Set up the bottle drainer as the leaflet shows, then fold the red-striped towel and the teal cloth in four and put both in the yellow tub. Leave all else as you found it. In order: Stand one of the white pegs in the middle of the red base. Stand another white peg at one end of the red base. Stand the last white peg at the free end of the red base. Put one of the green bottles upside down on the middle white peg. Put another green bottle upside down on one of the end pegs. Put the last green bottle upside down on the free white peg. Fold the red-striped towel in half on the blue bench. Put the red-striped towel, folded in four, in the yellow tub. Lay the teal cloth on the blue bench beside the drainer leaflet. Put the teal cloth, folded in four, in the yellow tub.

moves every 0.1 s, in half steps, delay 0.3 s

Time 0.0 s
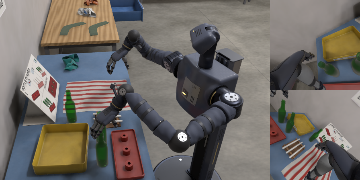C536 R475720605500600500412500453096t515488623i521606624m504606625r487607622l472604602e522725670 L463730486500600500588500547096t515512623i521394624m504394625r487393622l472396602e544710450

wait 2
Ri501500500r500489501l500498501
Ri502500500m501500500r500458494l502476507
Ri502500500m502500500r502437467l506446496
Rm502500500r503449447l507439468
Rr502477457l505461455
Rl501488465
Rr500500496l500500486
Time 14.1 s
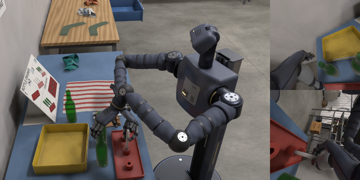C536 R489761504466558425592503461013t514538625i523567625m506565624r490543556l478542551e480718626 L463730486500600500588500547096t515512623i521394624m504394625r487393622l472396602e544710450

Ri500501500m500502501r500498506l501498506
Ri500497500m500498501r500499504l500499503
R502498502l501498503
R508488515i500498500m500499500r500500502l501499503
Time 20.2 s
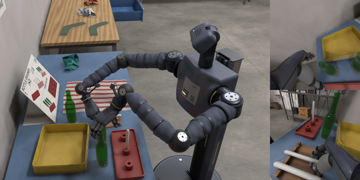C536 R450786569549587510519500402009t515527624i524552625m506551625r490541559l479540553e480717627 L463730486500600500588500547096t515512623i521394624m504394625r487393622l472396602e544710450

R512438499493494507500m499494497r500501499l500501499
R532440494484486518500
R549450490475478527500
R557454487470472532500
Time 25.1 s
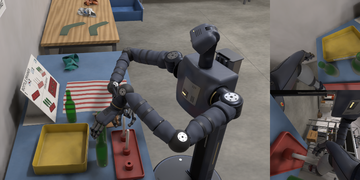C536 R487760529484558420597496478036t515519625i524570625m506570625r490540561l478540555e489716645 L463730486500600500588500547096t515512623i521394624m504394625r487393622l472396602e544710450

R508466549r500500502
R498472553509506491500r500500502
R480490549520516479500r500500502
R463506545527524471500
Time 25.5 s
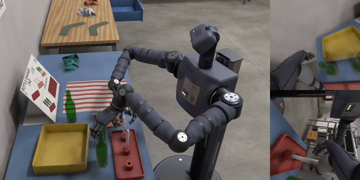C536 R488757534484558420597496477034t515522625i524571625m506571625r490540564l479539559e492713650 L463730486500600500588500547096t515512623i521394624m504394625r487393622l472396602e544710450

R457514542532526468500
R455516540534528466500
R455516540534528466500
R455516540534528466500e491488493
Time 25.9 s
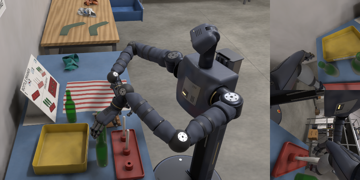C536 R484754545484570430593487465034t515522625i524571625m506571625r490540566l479539559e497710656 L464730486500600500588500547096t515512623i521394624m504394625r487393622l472396602e544710450

R455518540534528466500
R452518538534528468500
R452520538534528468500
R453520540534528466500
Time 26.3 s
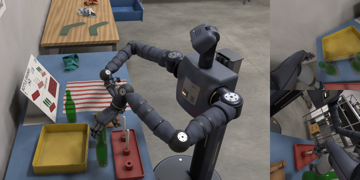C536 R474759555493588454578476442034t515522625i524571625m506571625r490540566l479539559e496708655 L463730486500600500588500547096t515512623i521394624m504394625r487393622l472396602e544710450

R453520540534528466500
R452520538534528468500
R453520540534528468500
R453522540534528468500e471498459
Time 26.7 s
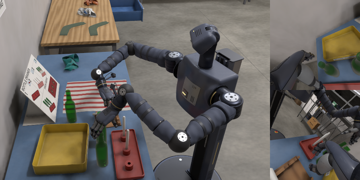C536 R464763565510597478557476421034t515522625i524571625m506571625r490540566l479539559e492708651 L463730486500600500588500547096t515512623i521394624m504394625r487393622l472396602e544710450

R452522538534526468500
R460518533529522472500
R471514526522518479500
R482510516515512488500
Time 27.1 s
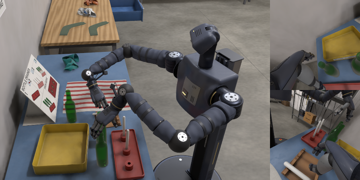C536 R454768574533594499533487406034t515522625i524571625m506571625r490540566l479539559e487708643 L463730486500600500588500547096t515512623i521394624m504394625r487393622l472396602e544710450

hold
R500500502
hold
hold
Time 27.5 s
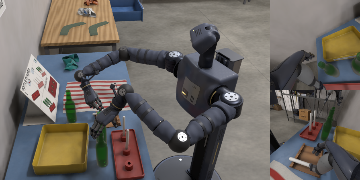C536 R448771580549587509518500402034t515522625i524571625m506571625r490540566l479539559e483710636 L463730486500600500588500547096t515512623i521394624m504394625r487393622l472396602e544710450

R500520500500496500500
R500540502500494500500
R500550502500494500500
R498548502
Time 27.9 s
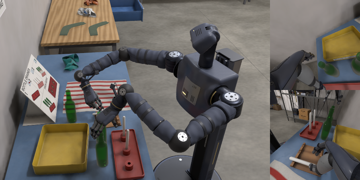C536 R448771581549587509518500402034t515522625i524571625m506571625r490540566l479539559e483710636 L463730486500600500588500547096t515512623i521394624m504394625r487393622l472396602e544710450

R500544500
R500538500
R502522500
R500506500
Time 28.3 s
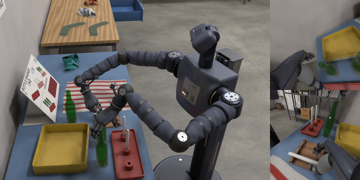C536 R448781581549587511522500402034t515522625i524571625m506571625r490540566l479539559e482714632 L463730486500600500588500547096t515512623i521394624m504394625r487393622l472396602e544710450

hold
Rt500505500i500497500m500496500
Rt500506500i500496500m500495500
Rm500495500
Rt500505500i500496500m500495500
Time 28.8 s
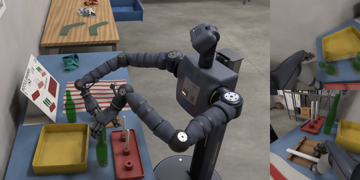C536 R448786581549587511522500402034t515522625i524571625m506571625r490540566l479539559e481717630 L463730486500600500588500547096t515512623i521394624m504394625r487393622l472396602e544710450

Rt500505500i500496500m500495500
Ri500496500m500495500
Rt500505500i500496500m500495500
Rt500505500i500496500m500495500
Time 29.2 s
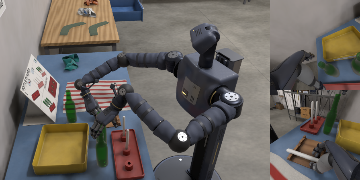C536 R448786581549587511522500402023t515528625i524567625m506566625r490540566l479539559e481717630 L463730486500600500588500547096t515512623i521394624m504394625r487393622l472396602e544710450

Rt500500499i500496501m500495500
Ri500496500m500499499
Ri500495500m500500499
Ri500494500
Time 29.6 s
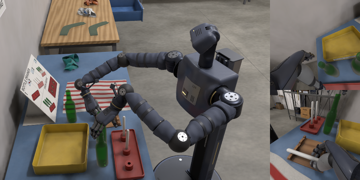C536 R448786581549587511522500402013t515533625i524562625m506560626r490540566l479539559e481717630 L463730486500600500588500547096t515512623i521394624m504394625r487393622l472396602e544710450

Rt500504499i500498499m500498499
Rt501510498i499497498m500495499r500500498l500501499
Rt501516496i498495497m499493498r500500497l501500497
hold
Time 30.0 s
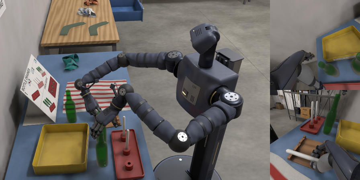C536 R448786581549587511522500402013t515531624i524558626m506559625r490540566l479539559e481717630 L463730486500600500588500547096t515512623i521394624m504394625r487393622l472396602e544710450

Ri499493498m499493497r500500497l501500497
Rm500493497r500500497
Rl500500498
Rr500500497l500500498
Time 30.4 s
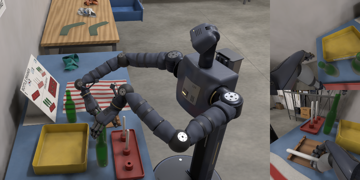C536 R448786581549587511522500402009t515533624i523558625m506557625r490540563l479539557e481717630 L463730486500600500588500547096t515512623i521394624m504394625r487393622l472396602e544710450

hold
R500496500r500501497l500501498 L502500498502500502500t500496501i500504501m500504500r500504500l500503502
R500480500e499484506 L506504485511500505500m500505500r500505500
R502460500e498476512 L514510466523502509500i500506501m500505500r500505500l500503502
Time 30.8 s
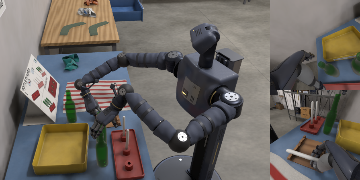C536 R448786581549587511522500402009t515533624i524558626m506557625r490540560l479539554e481717630 L463730486500600500588500547096t515512623i521394624m504394625r487393622l472396602e544710450

R502444500498498502500t501511497r500501498l500501499e507468521 L523516443536502516500t500495500i500505500m500505500r500505500l500504502
R504430500497498508500t501509498i499495498m500495498 L530522430547502522500t500495501i500502500m500501500r500504500
R507416505492496519500l500501499 L531526428554504526500t500487502i500505501m500503500
R512404513488494532500r499502499l500501499 L528530432556504525500t500496500i500502500m500501500
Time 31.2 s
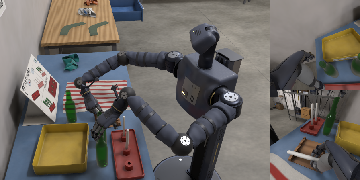C536 R447782581549587511522500402009t515533624i524558626m506557625r490541558l479540552e481714631 L465731483497600509588499547094t515508624i521399625m504398625r488398622l472399604e549714445

R514392516483492542500 L521534443555504523500t500492501i500505501m500503500
R517386520480492549500t502511497 L515542458553502524500t500503499i500499499m500501500
R517384520478490551500 L505552473554502526500t500506499i500497499
R516386518480490551500t502511496 L496560486556504525500
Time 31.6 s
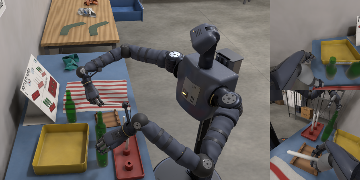C536 R448764582535593507525498403009t515533625i524557625m506557625r490542556l478541551e487706643 L470736469480587545590498544080t515498626i521405626m504402625r488402622l472402606e571729432

R514388518480490549500t501510497 L488568501555502523500i500498500
R514388518480490549500 L482574516553502524500
R515390520480490551500 L477578525553502524500
R517390520478490551500t501512496i498494498m499494497 L477574527551502524500
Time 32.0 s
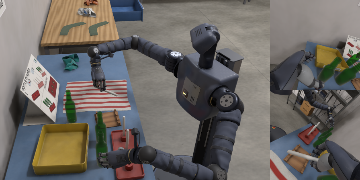C536 R451739586496600493533495406009t515533624i524558625m506557625r490543556l478542551e501700660 L471746464468556576592498540085t515503625i521403625m504403625r488402622l472402606e585745434

R517390520478490551500t502513496i498493498 L481560525541500519500
R514392518480490549500t501512496i499494498 L486542518530500514500
R512398517482490547500t502513496i499493498e528510517 L493522509
R512408515483492544500t501509497i499495498m500496498e522512513 L499508504504500501500
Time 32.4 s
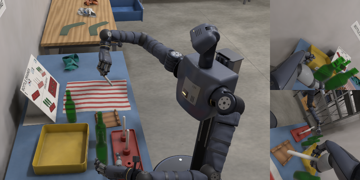C536 R452714590460588476543495410009t515533624i524558625m506557625r490543556l478542551e513700669 L466761469463515592593499538086t515504624i521402625m504403625r488402622l472402606e584763451

R508428513486494534500e515510510
R505450509491496523500e509504505
R502476504496498513500e504502503
R500494500e500500502
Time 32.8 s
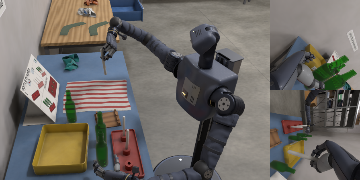C536 R454690593434564461550499413009t515533624i524558625m506556625r490543556l478542551e520702673 L464766471462500593593500538086t515504624i521402625m504403625r488402622l472402606e581769459

Re502500500
hold
L500500502
L494500515
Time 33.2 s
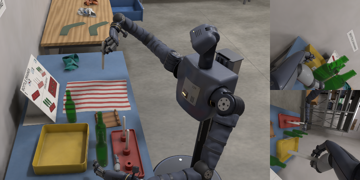C536 R455683594428554457552501414009t515533624i524558625m506556625r490543556l478542551e522702674 L465766472462500593593500538086t515504624i521402625m504403625r488402622l472402606e581769459

L488498530
L485498540
L485500542
L487500540
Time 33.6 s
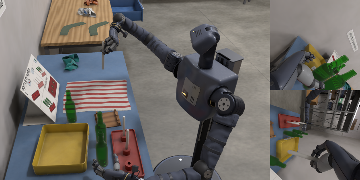C536 R455683594428554457552501414009t515533624i524558625m506556625r490543556l478542551e522702674 L464766474462500593593500538086t515504624i521402625m504403625r488402622l472402606e581769460

L487498538
L488500534
L490500530
L494500517
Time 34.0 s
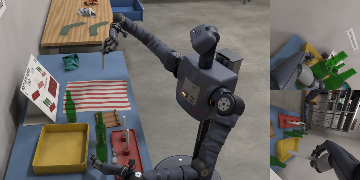C536 R455683594428555457552501414009t515533624i524558625m506556625r490543556l478542551e522702674 L460766483462500593593500538086t515504624i521402625m504403625r488402622l472402606e579770464

hold
L500500500
Lt500494500i500505500m500505500r500505500l500501500
hold
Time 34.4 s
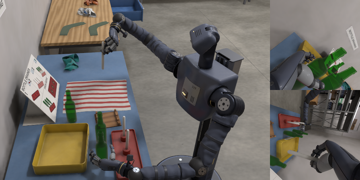C536 R455683594428555457552501414009t515533624i524558625m506556625r490543556l478542551e522702674 L458766488462500593593500538086t515504624i521402625m504403625r488402622l472402606e577771466

Li500505500m500505500r500505500
Lt500495500i500505500m500505500r500505500l501507503
Lt500495500i500505500m500505500r500505500l501515504
Lt500495500i500505500m500505500r500505500
Lt500495500i500505500m500505500r500505500
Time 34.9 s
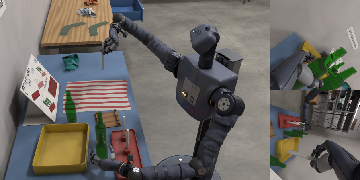C536 R455683594428555457552501414009t515533624i524558625m506556625r490543556l478542551e522702674 L458766488462500593593500538075t515498624i521408625m504408625r488407622l472403606e577771466

Lt500495500i500505500m500505500r500505500l500504500
Lt500496500i500505500m500505500r500505500l500503500
Lt500496500i500505500m500505500r500505500l500503500
Lt499500500i500505500m500505500r500505500l500503500
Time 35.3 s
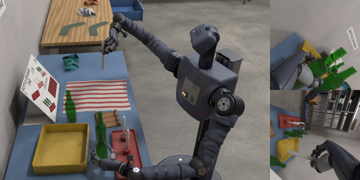C536 R455683594428555457552501414009t515533624i524558625m506556625r490543556l478542551e522702674 L458766488462500593593500538062t515492624i521415625m504414625r488414622l473418610e577771466

Lt500496500i500502500m500501500r500505500l500499500
Lt500486499i500505500m500501500l500499500
Lt501475497i500508499m500503499r500502500
Lt501474496i500510499m500505499
